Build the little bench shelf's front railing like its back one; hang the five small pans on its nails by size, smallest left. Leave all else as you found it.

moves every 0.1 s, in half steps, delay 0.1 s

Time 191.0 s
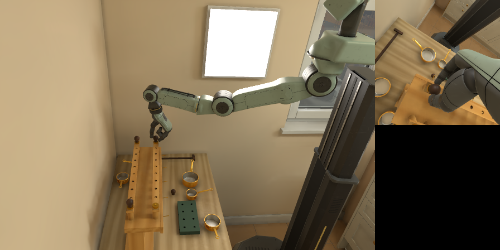C531 R467698556459591501591541497014t519533649i521579650m508554576r486551567e547633535

R500498500500490500500t500498500m500500507r500498509
R500498502500476500500m500501505r500499507
R501498504500458500500t500501500m499501504r500500505
R499498506500442500500m500500503
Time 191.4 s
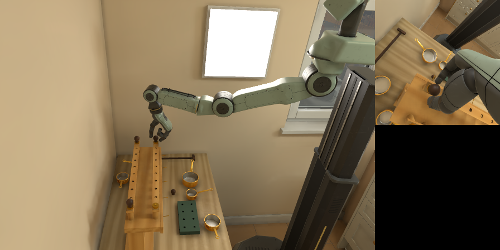C531 R467697556459591498591541505020t519529649i520584650m508553584r487548577e547635535

R499498506500434500500m500500503
R499500506500432500500r500500501
R497500504502432500500m500500502
R497502504502432500500
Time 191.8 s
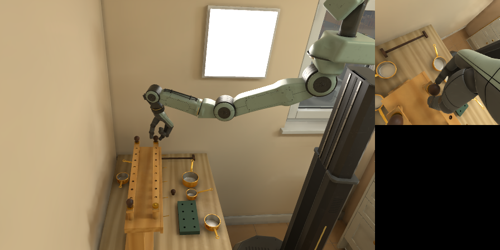C531 R467697557465591479578541547020t519530649i520584650m508553588r487548579e550640535

R497500504500430502500m500499502
R497500504500430502500
R495500505498430502500
R494500503494430503500
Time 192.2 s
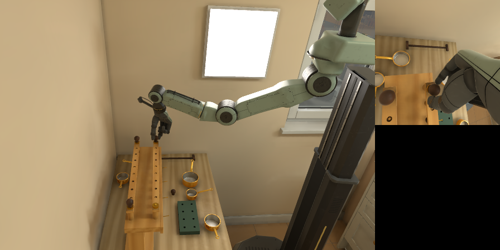C531 R467697557478591465548541577019t519530649i520583650m508552589r487548580e553645535

R494500503494430501500
R492500503498428500500
R492500501500428502500
R494500497500428502500
